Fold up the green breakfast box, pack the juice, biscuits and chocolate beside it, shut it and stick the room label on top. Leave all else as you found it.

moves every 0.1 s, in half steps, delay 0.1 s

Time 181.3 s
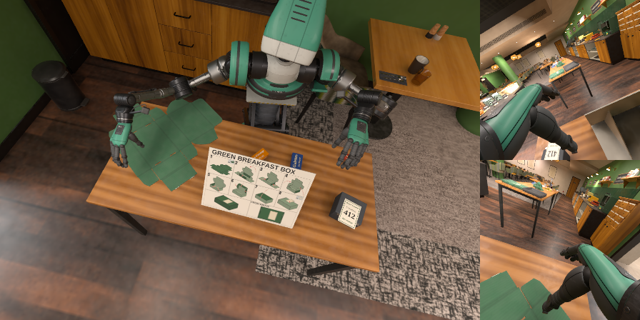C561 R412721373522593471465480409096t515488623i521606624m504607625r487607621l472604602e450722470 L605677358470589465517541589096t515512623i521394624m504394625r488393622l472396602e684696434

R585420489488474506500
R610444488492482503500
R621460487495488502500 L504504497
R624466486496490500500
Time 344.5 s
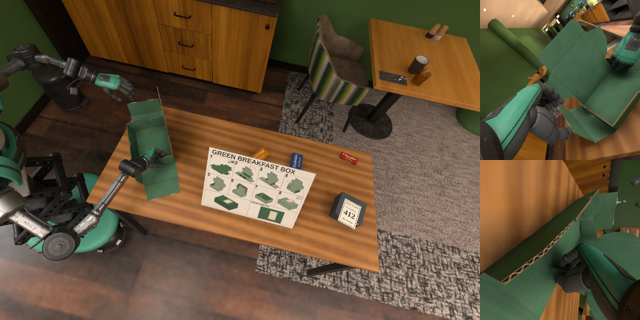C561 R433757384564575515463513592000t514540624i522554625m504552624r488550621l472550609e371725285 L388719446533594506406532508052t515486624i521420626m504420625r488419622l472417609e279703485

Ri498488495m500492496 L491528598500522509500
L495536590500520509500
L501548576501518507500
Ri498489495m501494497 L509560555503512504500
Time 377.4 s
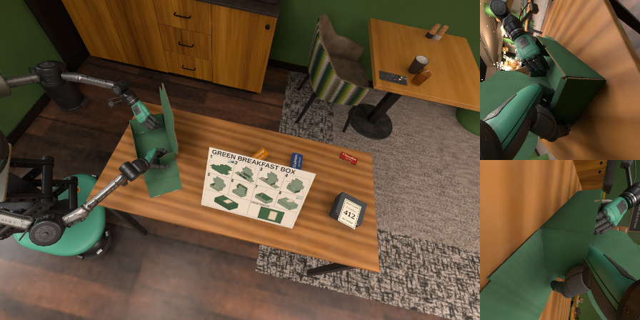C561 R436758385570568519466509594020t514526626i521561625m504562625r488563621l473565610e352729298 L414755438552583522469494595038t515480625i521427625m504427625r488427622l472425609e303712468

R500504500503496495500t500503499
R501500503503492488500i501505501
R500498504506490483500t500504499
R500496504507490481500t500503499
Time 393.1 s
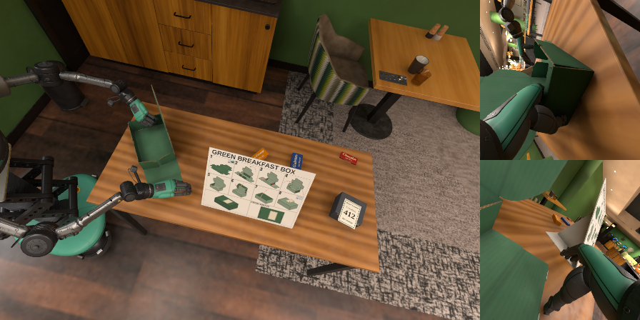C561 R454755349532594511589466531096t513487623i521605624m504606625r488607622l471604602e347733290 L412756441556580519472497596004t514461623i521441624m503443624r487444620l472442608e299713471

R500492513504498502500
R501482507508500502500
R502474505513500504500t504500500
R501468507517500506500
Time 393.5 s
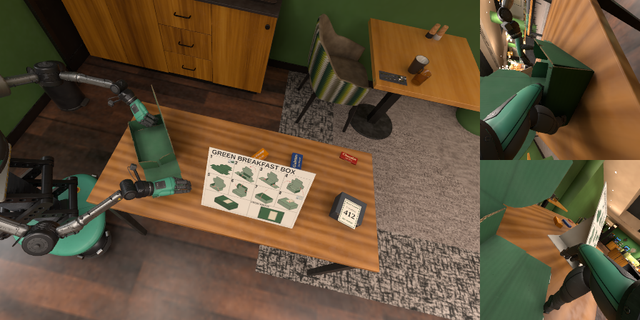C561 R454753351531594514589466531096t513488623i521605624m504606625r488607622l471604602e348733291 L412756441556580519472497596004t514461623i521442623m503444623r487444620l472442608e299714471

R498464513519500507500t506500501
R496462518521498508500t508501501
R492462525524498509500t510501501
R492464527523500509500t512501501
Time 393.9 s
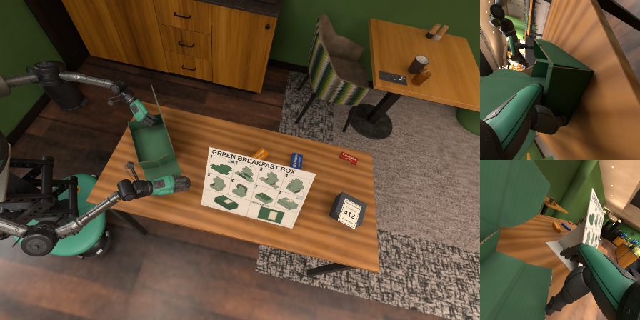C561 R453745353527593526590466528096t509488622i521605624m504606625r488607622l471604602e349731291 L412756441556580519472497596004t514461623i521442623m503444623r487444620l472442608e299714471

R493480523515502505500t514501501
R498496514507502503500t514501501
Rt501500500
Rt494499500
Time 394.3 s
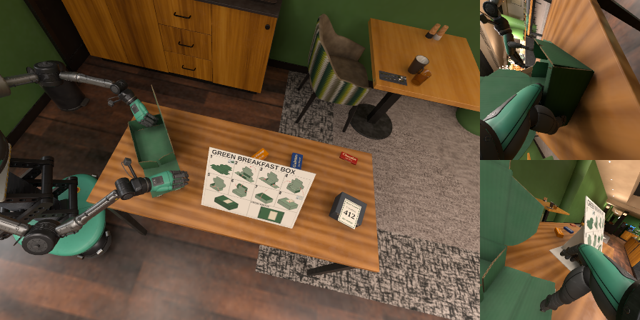C561 R451740357523590536591467525096t522488623i521605624m504606625r488607622l471604602e349731292 L412756441556580519472497596004t514461623i521442623m503444623r487444620l472442608e299714471

Lt506478491i500509497m502513494
hold
R504502502
R504504502
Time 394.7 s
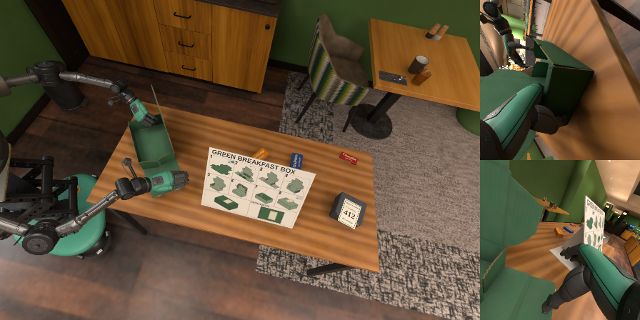C561 R451740357523590537591467524096t516487623i521605624m504606625r488607622l471604602e349731292 L412756441557580519472497596004t514461623i521442624m505444624r487444620l472442608e299714471

Rt499500500
hold
hold
R509510486487500496500
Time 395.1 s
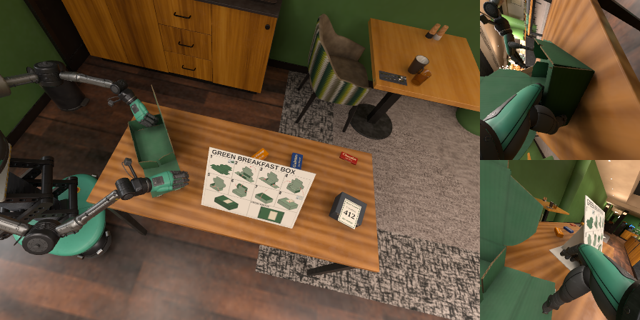C561 R452740357523590537591467524096t515488623i521605624m504606625r488607622l471604602e349731292 L412756441557580519472497596004t515461623i521442624m506444624r487444620l472442608e299714471

R516522472474502490500
R518528467470502488500
R517534468471502491500e502494487
R513538477477502493500e498498490
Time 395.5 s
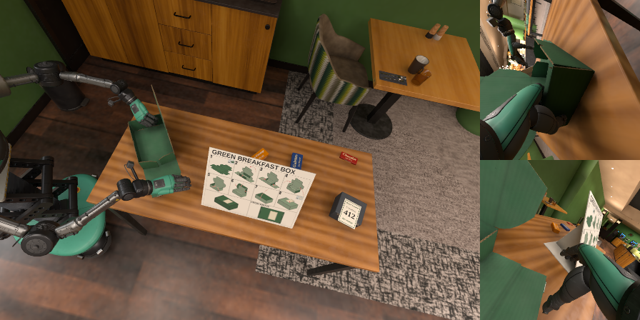C561 R454744352528593523590466528096t515487623i521605624m504606625r488607622l471604602e349731291 L412756441557580519472497596004t515461623i521442624m506444624r487444620l472442608e299714471

R508542488487502496500
R504542497495500497500
R501536503498500499500
R500522504 Lr501504498
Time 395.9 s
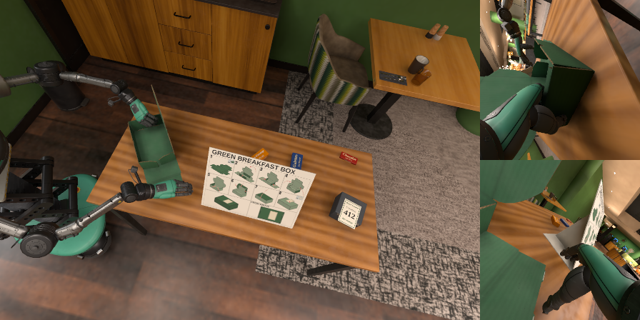C561 R456753348532594512589466531096t515487623i521605624m504606625r488607622l471604602e349731290 L412756441557580519472497596004t515461623i521442624m506444624r487444620l472442608e299714471

R500510504
R498504510
R494504517 Lt506477491r500503498
R494504522
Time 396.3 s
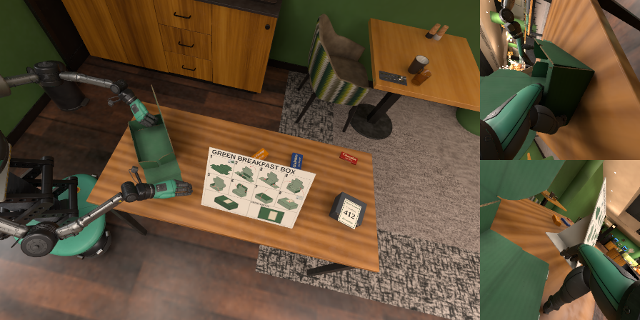C561 R455755349532594511589466531096t514488623i521605624m504606625r488607622l471604602e348732290 L412756441557580519472497596004t515461623i521442624m506444624r488445619l472442608e299714471

R495502520t502500500
R498494514504500502500
R500484509510500502500t505500501
R501474507513500504500t507500501
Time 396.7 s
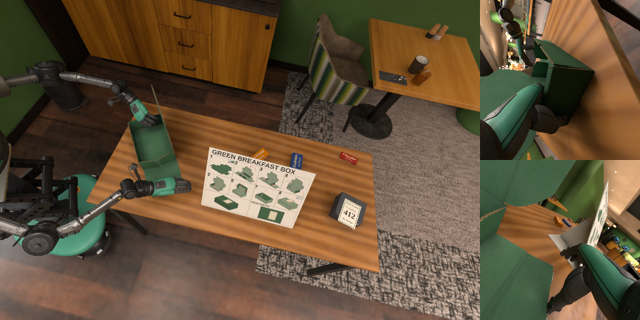C561 R454754352532594512589466531096t510488623i521605624m504606625r488607622l471604602e348733291 L412756441556580519472497596004t515461624i521442624m506444624r487445619l472442608e299714471

R498468508517500506500t509500501
R498462513519500507500t510500501
R496460518521498508500t511500501
R493460523523498509500 Lt507477490m499512494r501502499
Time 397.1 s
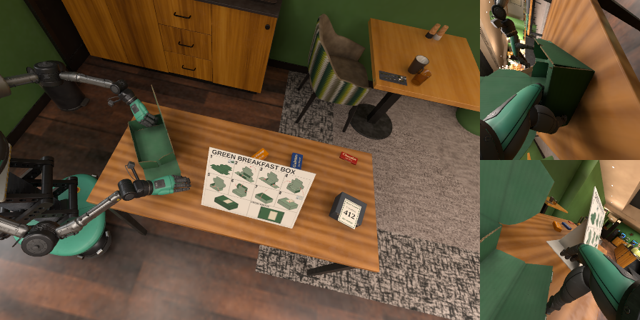C561 R453746353527593525590466528096t512488623i521605624m504606625r488607622l471604602e349732291 L412756441556580519472497596004t515461624i521442624m506444624r487445619l472442608e299714471

R492466527523500509500t510500500
R496480522515502505500
R499494511t507499500
hold
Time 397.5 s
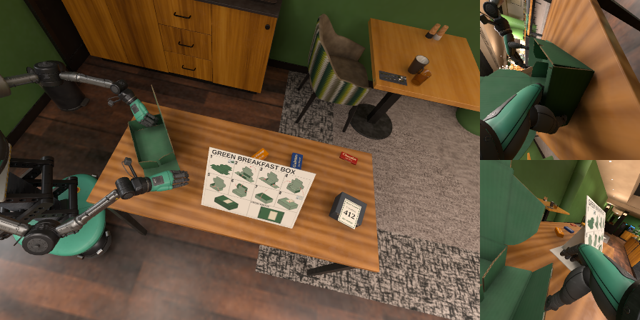C561 R451740358523590536591467525096t519488623i521605624m504606625r488607622l471604602e350731292 L412756441556580519472497596004t515461624i521442624m503444624r488444619l472442608e299714471

Rt503500500
R502502505498500499500t501500500
R498504514488500497500
R492506525477502491500
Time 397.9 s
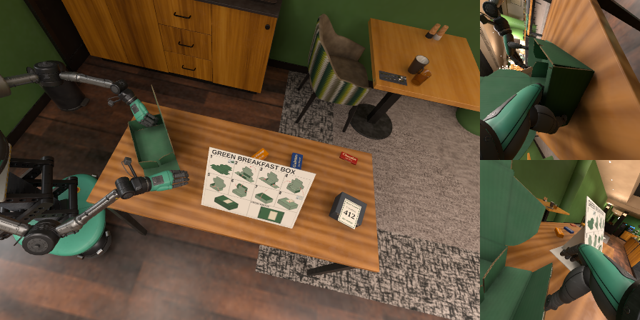C561 R451740358523591535591467525096t519488623i521605624m504606625r488607622l471604602e350731292 L412756441556580519472497596004t515461624i521442624m503444624r488444619l472442608e299714471

R489506532472502489500t500500499
R490506535470500488500t500500499
R490504535474500490500t501499500
R488504534481502493500
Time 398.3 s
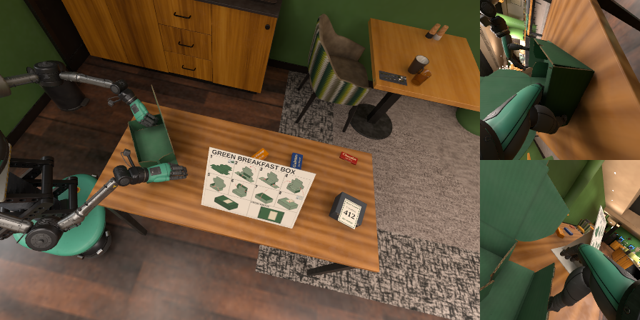C561 R449741363530594516588466532096t516489623i521605624m504606625r488607622l471604602e351731295 L412756441556580519472497596004t515461624i521442624m503444624r488444619l472442608e299714471

R489506532488502497500t503499500
R492508527496500498500
R500516509512500503500t502500500 L500522504
R506522492526498510500
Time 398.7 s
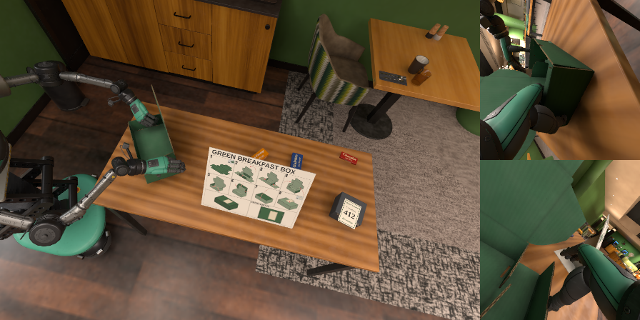C561 R447742369532594511588466534096t516488623i521605624m504606625r488607622l471604602e351731299 L412756441557580519472497596004t515461624i521442624m503444624r488444619l472442608e299714471

R510532483532498513500t501500499
R510540485528498511500
R507546490519500507500t502501500e485512484
R504544495512500503500
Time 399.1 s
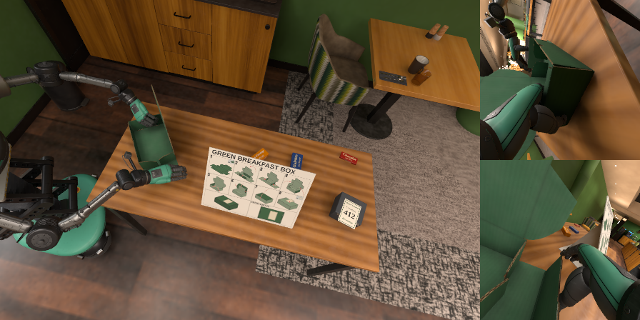C561 R448748366524592531590467528096t515488622i521605624m504606625r488607622l471604602e349734296 L412756441557580519472497596004t515461624i521442624m503444624r488444619l472442608e299714471

R503530499t501502501
R502512501t503502500
Rt503502500
hold
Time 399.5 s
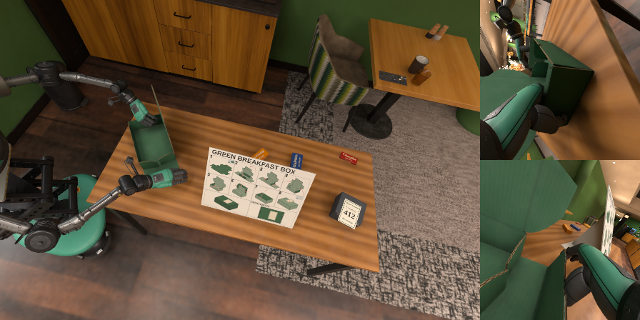C561 R448753365523591534590467527096t517490623i521605624m504606625r488607622l471604602e347735294 L412756441557580519472497596004t515461624i521442624m503444624r488444619l472442608e299714471

Rt502501500
hold
Rt499504502i500499500m500499500r500499500l500499500
R497504505t497513502i500494501m500493500r500493500l501495503
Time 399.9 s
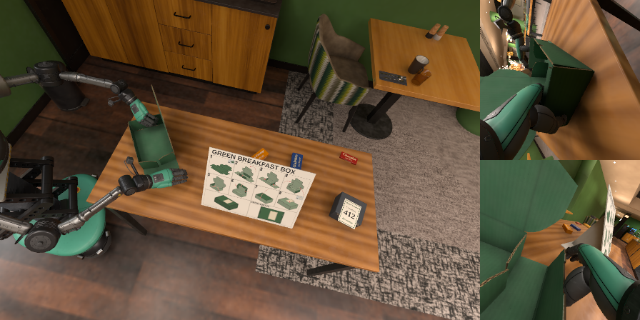C561 R448753365523591534590467527096t519492623i521605624m504606625r488607622l471604602e347735294 L412756441557580519472497596004t515461624i521442624m503444624r488444619l472442608e299714471

R492506512t497517501i500489501m500488500r500488500l501492504
R493498510504500502500t498512500i500486500m500488500r500489500
R494486504513498506500t499509499i500488500m500488500r500489500l500493503
R495476502521498508500t501503500i500489500m500488500r500489500l500493503
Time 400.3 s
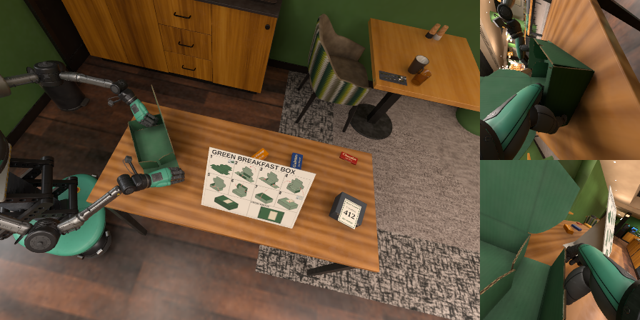C561 R446753367522590537591467527070t514507624i521591625m504594625r488594622l472596606e346736294 L412756441557580519472497596004t515461624i521442624m503444624r488444619l472442608e299714471

R491472505526498510500t501504500i500494500m500489500r500489500l500492502
R489470510527496513500t502504500i500495500m500495500r500495500l500491501
R485472517529496514500t503501500i501499500m501500500r500496500
R482474529523496511500t505513499i500492500m500497500l500497500
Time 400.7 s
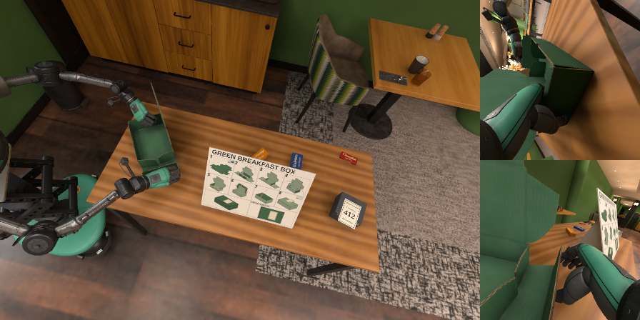C561 R444747367515585551592469524056t511512624i520584625m504582625r488583622l473586609e346736292 L412756441556580519472497596003t515461624i521442624m503444624r488445619l472442608e299714471

R477478538516494508500t507524496i500486499m500493499
R478478542509494504500t507526495i500485498m500491498l500499500
R478484541504496502500t504512498i500493499m500495499
R484490530t502496502i500501500m500500501
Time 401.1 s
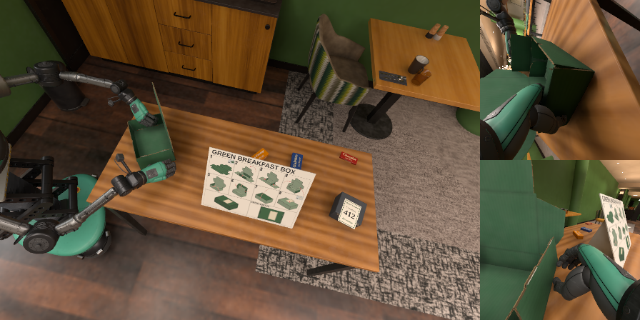C561 R438740375508578562593472524022t514536620i521570624m504575624r488581622l472583609e345737294 L412756441556580519472497596003t515461624i521442623m503444623r488445619l472442608e299714471

Rt501487504i500505501m500503501
Rt501485503i500506501m500503501
Rt501483503m500500501r500495500l500496500 Lt506476489i499508497
Rt502480502i500506501m500503501r500499500l500500501
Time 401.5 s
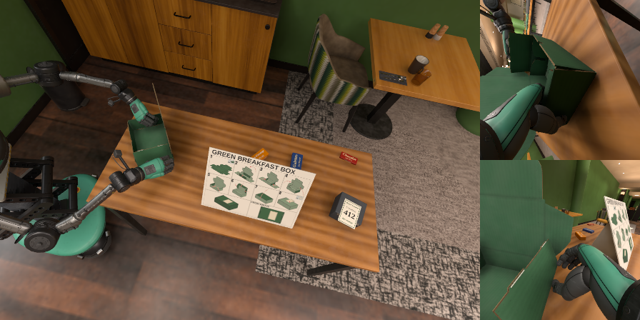C561 R436739378507578562593472524035t514526623i521575625m504577625r488581622l472583609e345738295 L412756441556580519472497596004t515462624i521443623m503444623r488445619l472442608e299714471

Rt502482501i500505500m500503500l500501500
Rt503485500r500502500 Lt508474489i500506498r500501499
hold
Rt503493500
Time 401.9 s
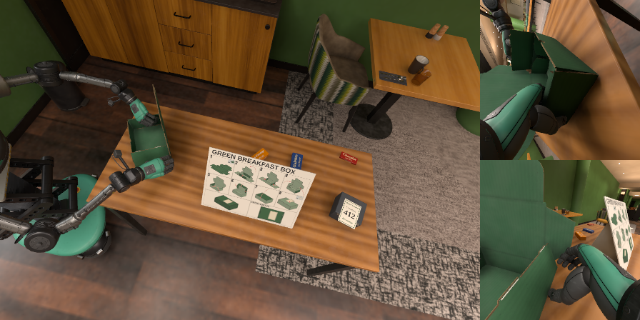C561 R436739377507578562593472525055t514510624i521579625m504580625r488580622l472583609e345738295 L412757441556580519472497596004t514462624i520443623m503444623r488444619l472442608e299714471

Rt503496500i501502500
R493516483498506499500t503497500
R479534452498516499500t503499500
R479546437490520498500
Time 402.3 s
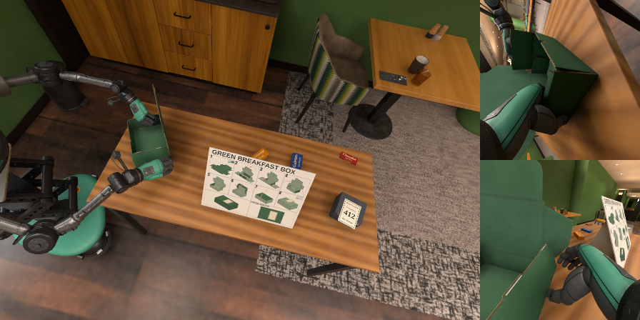C561 R435740375510578562593471522055t516511624i521581625m504580625r488580622l472583609e344738293 L412757441556580519472497596004t514462624i521443623m503444623r488444618l472442608e299714471

R494546444478516494500t501496500i500499500
R511528443477510491500t501497500
R524502432483506494500t499502500
R518490435481500493500t498504500 Lr500501500
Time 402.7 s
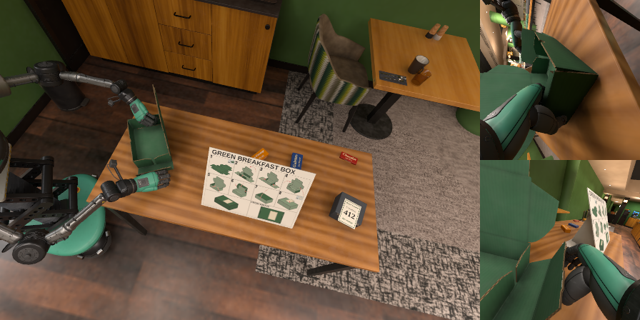C561 R435747361520584550594469516057t517508624i521580625m504580625r488580622l472583609e338741285 L412757441556580519472497596004t514462624i521443623m503444623r488444618l472442608e299714471

R503492457476492491500t498504500
R493496472473488487500t499503500
R491498478471488486500
R489500477471488486500
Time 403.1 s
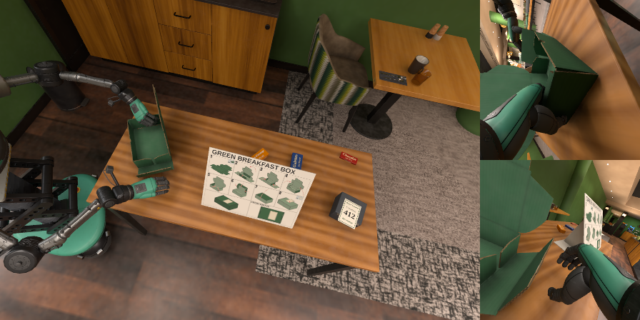C561 R435745351525590536590465527053t515512624i521580625m504580625r488580622l472583609e337737278 L412757441556580519472497596004t514462624i521443623m503444623r488444619l472442608e299714471

R491500478473486487500
R495502487484490492500
R500502496
hold
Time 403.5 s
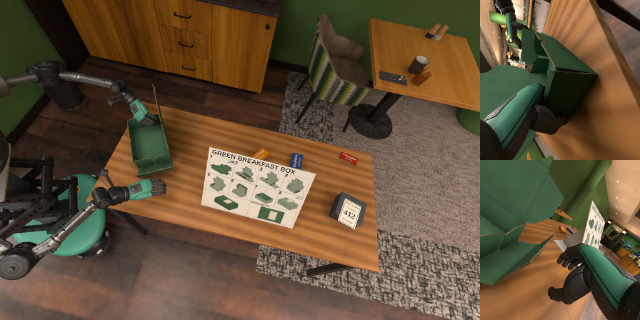C561 R433745347530592524584463539052t515513624i521580625m504580625r488580622l472583609e337733272 L412757441556580519472497596004t514462624i521443623m503444623r488444619l472442608e299714471

L502502501500500500500
hold
hold
hold
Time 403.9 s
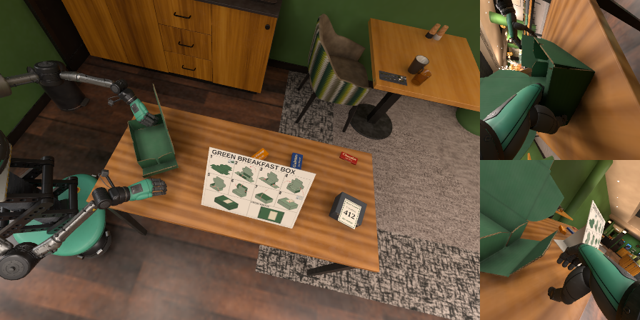C561 R433745347530593524585463539052t515513624i521580625m504580625r488580622l472583609e336733272 L412756441557580519472496596004t516461624i521442624m503444624r488444619l472442608e299714471

hold
L500508500t506476489i500509497
R500502500498498499500 L498514499499500502500
R499504497495496497500 L496522500498498504500
R497502492488488497500 L496524500
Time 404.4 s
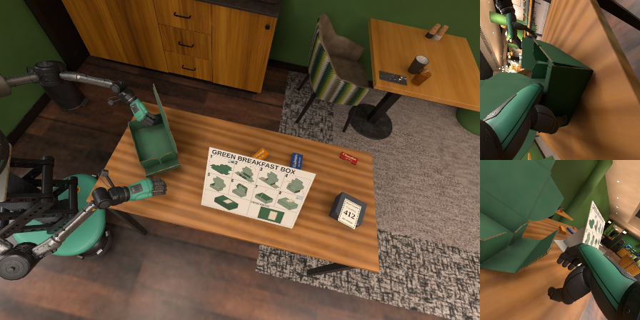C561 R433745347530593524584463539052t515513624i521580625m504580625r488580622l472583609e336733272 L412756441557580519472497596004t516461624i521441624m503444624r488444619l472442608e299714471

R496502489482480496500 L497524501500500504500
R499500488481474498500
R502502492485470499500
R506500496488470503500
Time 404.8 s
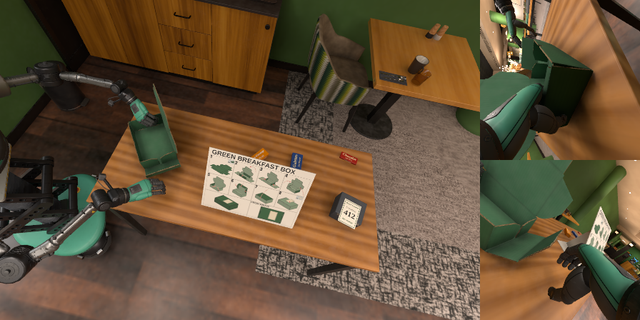C561 R432746344530594517577466554052t515513624i521580625m504580625r488580622l472583609e337729269 L412757441556580519472497596003t515461624i521441624m503444624r488444619l472442608e299714471

R506502501491468505500
R506500501491468505500
R504500500491470505500
R504500500496482505500
